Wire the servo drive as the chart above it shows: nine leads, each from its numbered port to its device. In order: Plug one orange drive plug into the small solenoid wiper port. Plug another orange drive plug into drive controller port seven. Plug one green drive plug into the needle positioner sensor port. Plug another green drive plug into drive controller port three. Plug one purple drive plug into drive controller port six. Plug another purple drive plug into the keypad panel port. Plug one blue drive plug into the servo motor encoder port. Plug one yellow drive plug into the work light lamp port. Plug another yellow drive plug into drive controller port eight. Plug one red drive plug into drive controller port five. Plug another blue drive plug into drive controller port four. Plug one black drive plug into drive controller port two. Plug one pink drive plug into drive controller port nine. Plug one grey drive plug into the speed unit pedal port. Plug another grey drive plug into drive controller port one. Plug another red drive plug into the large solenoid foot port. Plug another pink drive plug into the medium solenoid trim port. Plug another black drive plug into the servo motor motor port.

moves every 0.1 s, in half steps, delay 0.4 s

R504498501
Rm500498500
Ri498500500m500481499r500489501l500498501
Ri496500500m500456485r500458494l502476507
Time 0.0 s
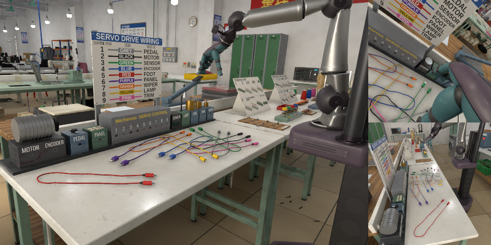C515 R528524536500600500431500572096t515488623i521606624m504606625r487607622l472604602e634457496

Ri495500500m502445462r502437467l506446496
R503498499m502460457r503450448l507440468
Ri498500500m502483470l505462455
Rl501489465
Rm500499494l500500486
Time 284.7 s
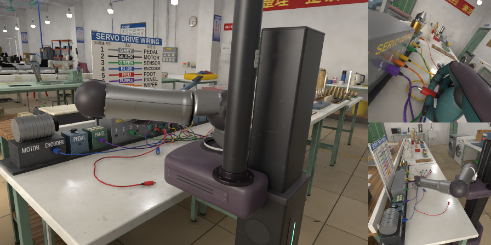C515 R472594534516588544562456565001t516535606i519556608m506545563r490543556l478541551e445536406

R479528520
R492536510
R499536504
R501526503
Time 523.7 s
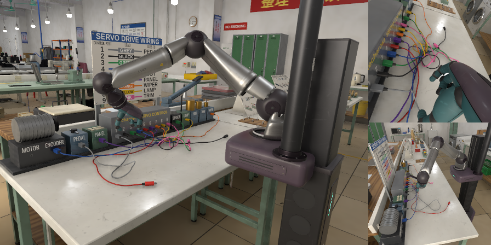C515 R448581489486595528590500543036t516513611i515584620m506544575r490541566l479539560e507500486

R535512396493584501500t500499500i501495500
R535514396493584501500e500512517
R535514398492582503500t500501500i500499500e507516542
R535514398492582503500t500503499i500496499m500500499r500500499l500500499e512526563
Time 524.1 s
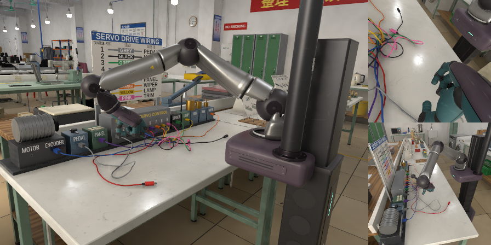C515 R454584471500596527600501499018t517524606i517571608m506544575r490541566l479539560e503505483

R535516398491582505500i500499500m500500499r500499500l500501500e516532578
R536520400491582505500t500502499i500497499r500500499e518540585
R533538406493576506500t501500500i500501500m500500501r500500501l500500501e516554584
R532558416493570506500e512570578
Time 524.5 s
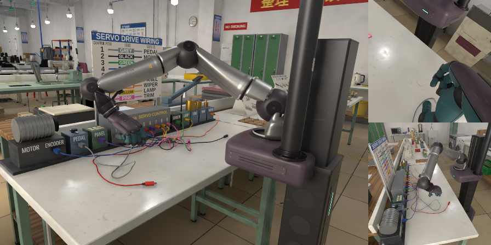C515 R459586456509597523591501459018t517524607i517568608m506544574r490541566l479539560e503507485

R526568431494558504500t500499501e507582568
R520564445496544505500e504582553
R512542466496528505500
R507522481
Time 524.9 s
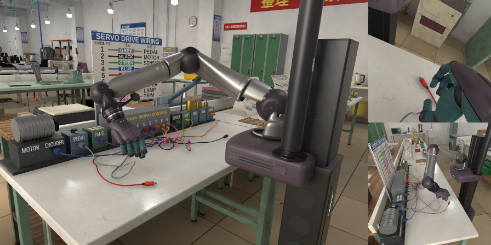C515 R464590440515598514564501423013t517526606i517566607m506543574r490540566l479540560e505512498

hold
hold
hold
hold
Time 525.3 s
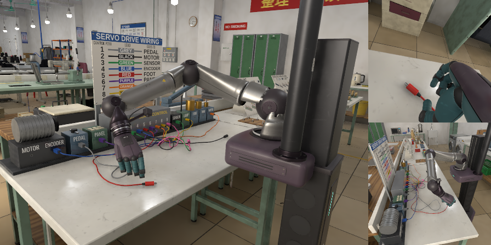C515 R468601429517598508541501409015t517526607i517568607m506543575r490540567l479539560e506524507

R519510507501494498500i500501501
R533524513501488498500
R539534516501486498500i500501500
R533536513501488498500
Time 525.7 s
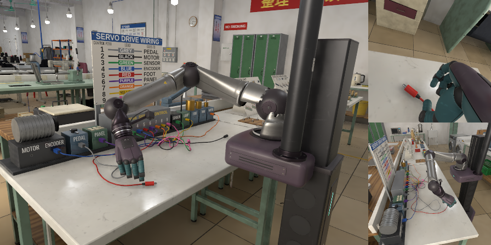C515 R468602429516599507538500408015t517526607i517568607m506543575r490540567l479539560e506526508

R522534509
R513530505
R507520503
hold
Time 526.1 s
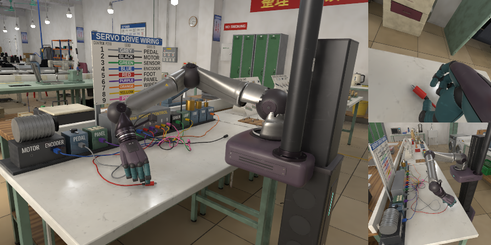C515 R472606430516598508544500410015t517526607i517568608m506543575r490540567l479539560e507527509

hold
Rt500505500i500495500
hold
Ri500495500
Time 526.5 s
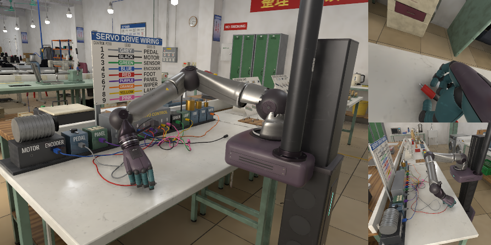C515 R474610431517598509545500411015t517526607i517569608m506543575r490540567l479539560e506529510

Ri501495500
Ri500495500
Rt500502500i500495500
Rt500503500i500495500
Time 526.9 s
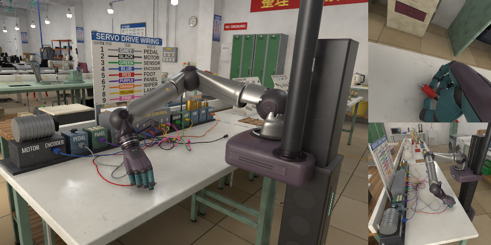C515 R474610431517598509545500411009t517530606i518564608m506543575r490540567l479539560e506529510

Rt500504500i500495500
Rt501501499i501498499m500500499r500500499l500500499
Rt501505497i501495496m500500497r500500497l500500498
Rt501509495i502491494l501500497
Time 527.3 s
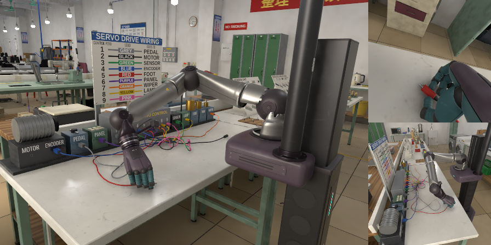C515 R474610431517598509545500411005t517532606i518559608m506543575r490540567l479539560e506529510

Rm500500497r500500497
Rt501508497i502491496m500500497r500500497l501501497
Rt501504499i501494498m500500497
Rt500503499i500495498m500500497r500500497l500500498
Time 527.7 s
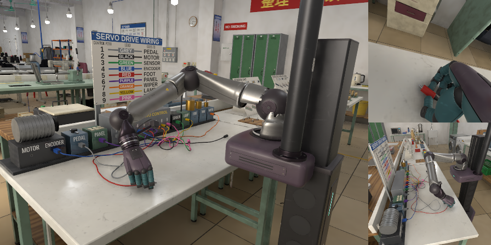C515 R474611431517598509545500411002t518533605i519558607m506544572r490540564l479539558e506530510

Rt501503499m500500497r499500497l500500498
Rm500500497l500500498
Rm500500497r500501497l500501498
hold
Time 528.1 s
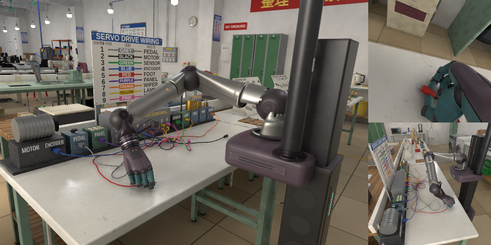C515 R474610431517598509545500411002t517534606i519558608m506544569r491540561l479540555e506530510

Rm500501498r500501498l500501498
hold
R504488501
R505468504m500501499r500502499l500501499
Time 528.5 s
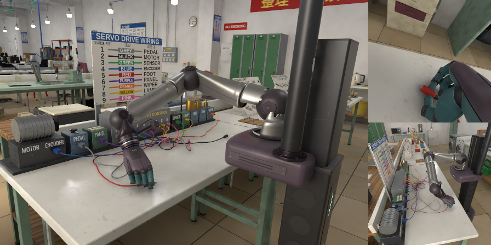C515 R474610431517598509545500411002t518534606i518558608m506544565r490541558l479540553e506530510

R510444519502494501500
R522428543503484503500
R534416572505474504500
R544408595505466504500
R548410612507460505500t500505497i501494497
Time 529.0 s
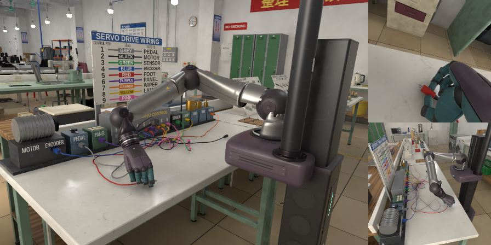C515 R474607432517598509546500411003t518533606i518558608m506545563r490543556l478542551e507527510

R549420625507456505500t500506497i501493497e569450547
R549434636507452505500t500507496i501492496e574456547
R548446644508448507500t501508496i502491495r499500500e578464548
R548454649508446507500t501509496i502490495
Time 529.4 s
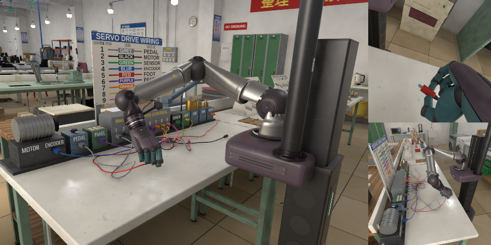C515 R480592446512598514560504420003t518534606i518558608m506545563r490543556l478542551e516517517

R549460651507444509500t501509495i502490494
R549460653505444509500
R549462653505444509500e603460533
R547460652505444509500e610440516
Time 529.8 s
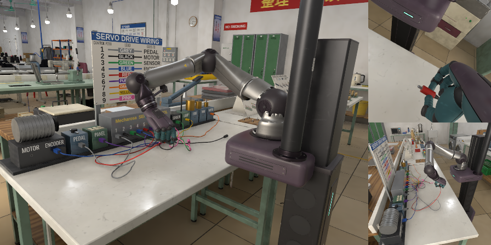C515 R487583469502598519580510440002t518534606i519557608m506545563r490543556l478542551e529510525

R547462652504444510500e616422495
R549462653503444510500e618412478
R549466653503446510500e619432483
R548472650501448509500
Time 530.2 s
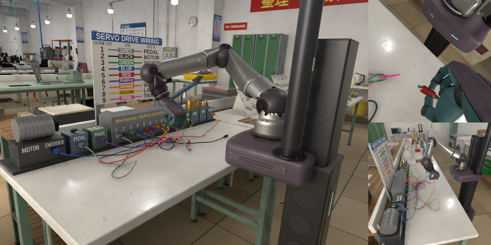C515 R494577494490597520593516468002t518534606i518557607m506545563r490543556l478542551e546503531

R546480648501450509500
R545488645501450509500
R544496643500452511500
R543502640498456510500
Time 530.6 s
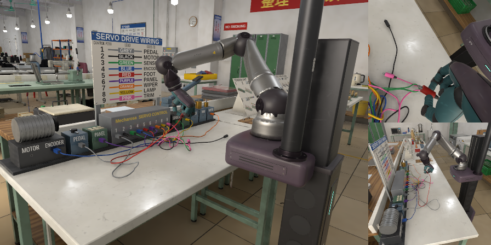C515 R500572516480596517597522494002t518534606i518557607m506545563r490543556l478542551e561493529

R543510636499458508500e584536516
R542514633499460508500
R539518630499460508500
R539520630497462507500
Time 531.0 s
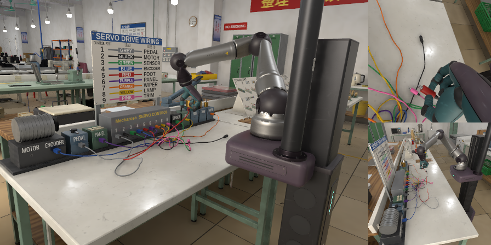C515 R507570542470595508593528524002t518534606i518557607m506545563r490543556l478542551e582493531

R539520630497462507500
R539520630497462507500
R537520627497462507500
R536520620498464506500
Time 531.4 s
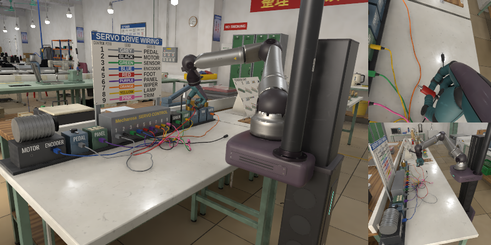C515 R512572561466594500586531541002t518534606i518557607m506545563r490543556l478542551e591498533

R529518604498468506500
R523514576499478504500
R513508542
R506502517502494501500t500507497i502491495
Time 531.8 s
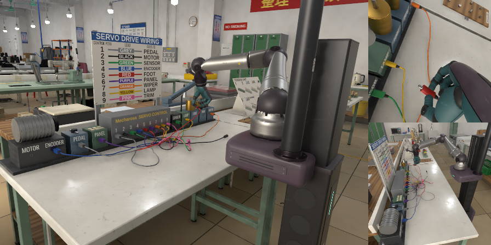C515 R518575582463592489574536557002t518534606i518557607m506545563r490543556l478542551e599506535

Rt500503499i501494497
Rt500502499i501495498
hold
Rt500503498
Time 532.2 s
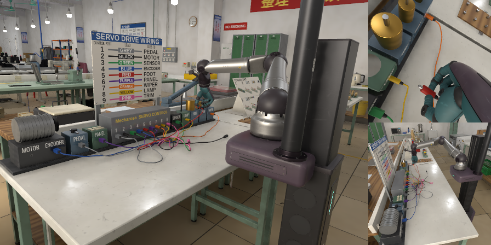C515 R522577594463592483565538565002t518534606i518557607m506545563r490543556l478542551e601512538

Ri501495497
R500498496
R498498495
hold
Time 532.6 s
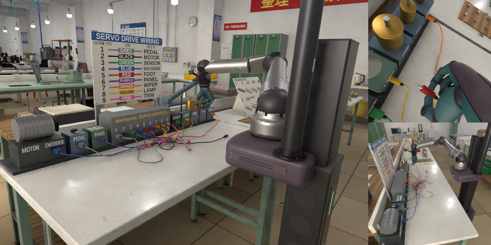C515 R522577594463592484565538566003t518534606i519558608m506545563r490543556l478542551e601512538

hold
hold
hold
R521518513t499505498i501493496e514518503
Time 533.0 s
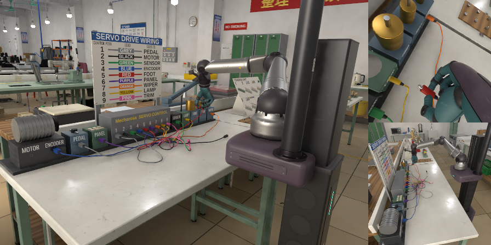C515 R521577594463592484565538566003t518534606i519558608m506545563r490543556l478542551e601512538

R545540529t500506497i502492495
R572564546
R584576555i501492496
R577578550
R560572539
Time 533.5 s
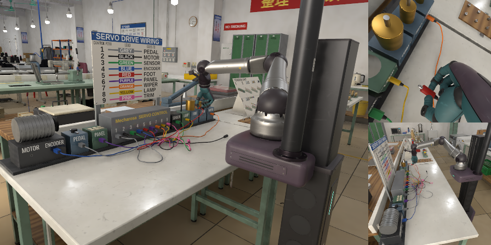C515 R523579595464592484565537566003t518534606i518557608m506545563r490543556l478542551e601512538

R537548521
R518526509
hold
hold
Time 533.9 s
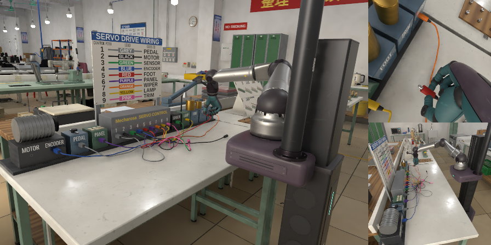C515 R535591603463592483565538566003t518534606i518557608m506545563r490543556l478542551e607519539

hold
hold
hold
hold
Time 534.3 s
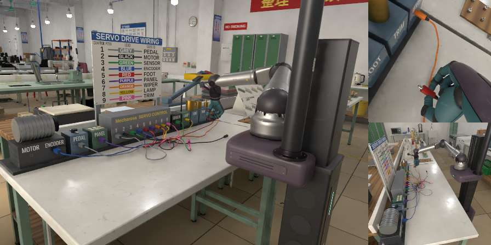C515 R538596606463592484565538566003t518534606i518557608m506545563r490543556l478542551e609523539

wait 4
R477504519497492497500
R452510539494482493500
R432514557492476493500
R426514561493476491500
R441510552496482494500
R455504536
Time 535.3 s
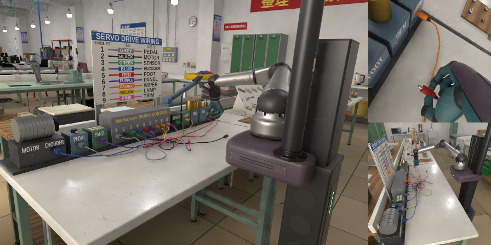C515 R537596607464592482564538567003t518534606i518557608m506545563r490543556l478542551e608523539

R474500522t500508496i502491495
R482498512t500506497i502493496
R488498508
R491498507
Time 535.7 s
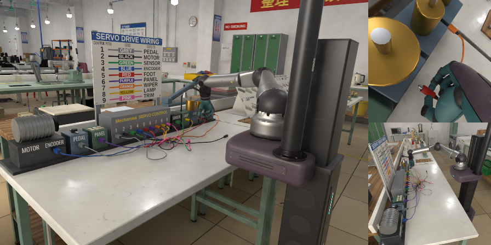C515 R525599617471592474556538573003t518534606i518557608m506545563r490543556l478542551e589530546

R492498503t500507496i500491495
Rt501509496i501490495
Rt502510495i502489494
Rt502512494i503487492
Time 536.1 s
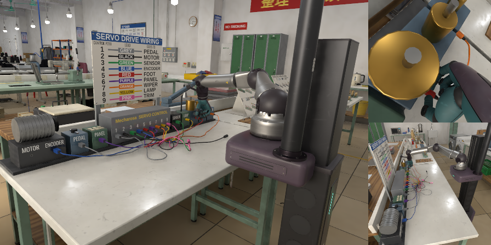C515 R523599619472592474556538573003t517534606i520557608m506545563r490543556l478542551e585531547

Rt503513493i503486491
Rt503515492i504485490
R496496499t503519489i504481487
Rt503520488i504480486
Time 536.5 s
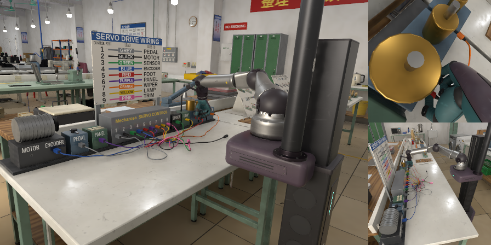C515 R523599619472592474556538573002t517534606i518557608m506545563r490543556l478542551e585531547

Rt504521487i505479485
hold
R493496497499502497500
R488496497497510497500
R484494498495514496500
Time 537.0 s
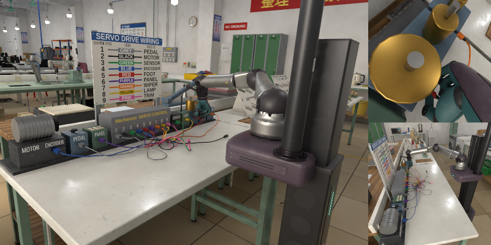C515 R523599620472592474556538573001t517535605i519557607m506545563r490543556l478542551e585531547

R483494500497514497500
R482494501497512497500
R481496503499510497500
R479496504
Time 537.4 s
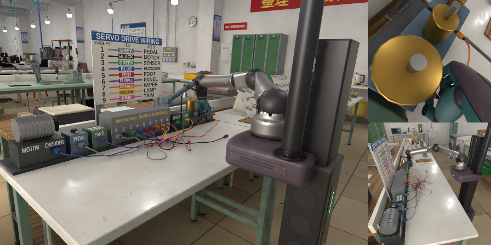C515 R522599619472592474559538571001t517535605i519557607m506545563r490543556l478542551e583531547

R479496504
R483496504
R484494502500500500500
hold
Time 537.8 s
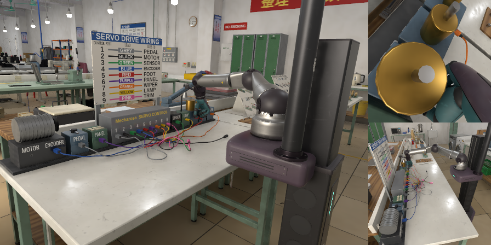C515 R521599620472593475565538566001t516535605i518557607m506545563r490543556l478542551e578532547

hold
hold
R490496498502496501500
R497496497501492503500
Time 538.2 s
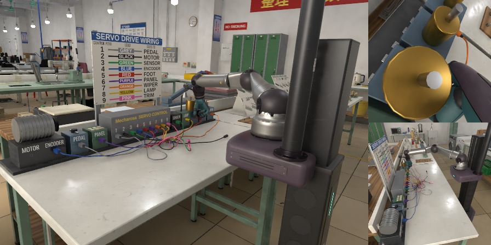C515 R521599620472593475566538565001t515536605i518557608m506545563r490543556l478542551e576532547

R501496496503490503500
R507498494503490503500
hold
hold
Rt503517491i504482489m500500499
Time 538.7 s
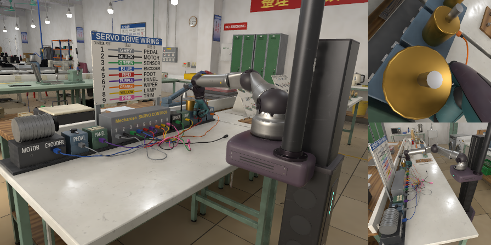C515 R521599620472593474565538566001t515536605i518557608m506545563r490543556l478542551e578532547

Rt502513494i503486492m500500498r500501499l500500499
Rt501510495i502488493m500500499
Rt501513494i503486492
R501498498t502516491i501483489m500500501l500500501
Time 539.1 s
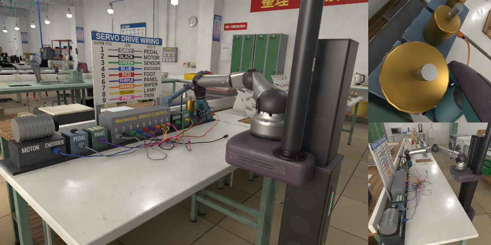C515 R521599620472593475562538569001t517535605i518557608m506545563r490543556l478542551e580531547

R496496500t501519489i498482487r500500501
Rt501510495i501490494r500500501
Rt501500500i503498499m500500499r500500499l500500499
Rt501497500i503501500r500500499
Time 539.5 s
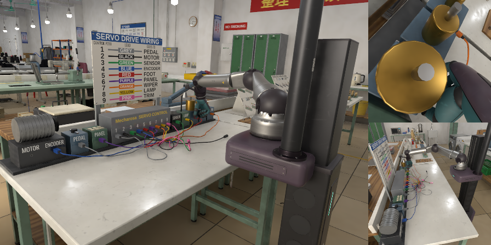C515 R522599620472593474562538568001t518535606i524557608m506545561r490544555l478542550e581531547

Rt501495501i502503500
Rt500493500i501507499m500499503r500499502l501499502
Rt500494501i499508499m500499506r500499504l501499503
Rt500499500i496505499r500498507l501498504
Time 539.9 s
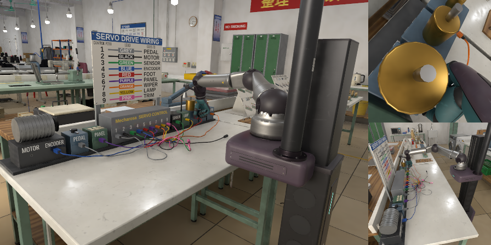C515 R521599620472592474562538569002t517535606i521558609m506545562r490544556l477542550e580531547

Ri496501500m500500506r500499504l501498506
R503488497i497499500m500500506r500497504l500499504
R507470494i498499500m500500506r500498504l501500502
R512456486512500498500m500499504l501500502
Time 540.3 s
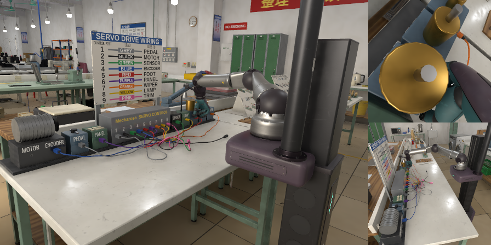C515 R521599620472592474562538569012t517527606i523565608m506544564r490543557l478541551e580531547

R520452476529500499500e567452484
R529456466546500497500r500501501l500500502e593438473
R536464458560504496500r500501501l500500502
R535472456562504497500
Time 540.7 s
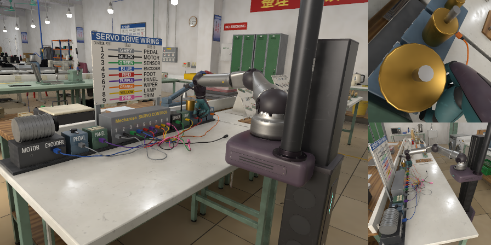C515 R521597620472593474562538569011t517529606i518566608m506544572r490539563l478540557e580530547

R527480459554506500500
R519486469539504500500
hold
hold
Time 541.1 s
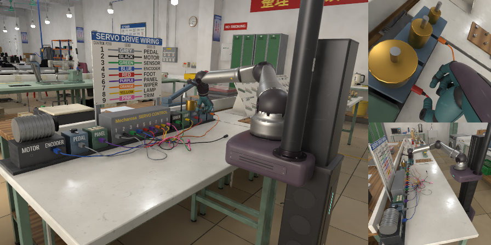C515 R527590616474597500564517575011t517529606i518565608m506543574r490540566l479539559e596518541

R501498496504500501500
R501498496502500501500
hold
hold
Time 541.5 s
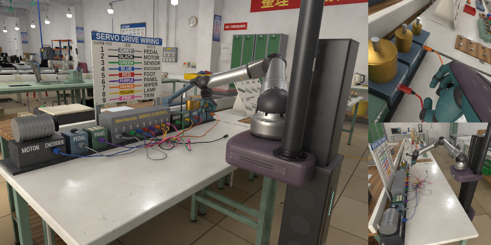C515 R529588613474594520565501576011t517529606i518565608m506543574r490540566l479539560e600513538

R508500480498514499500t500497500i500503500
R516502461497530497500
R523504438495548496500
R529504421493560495500
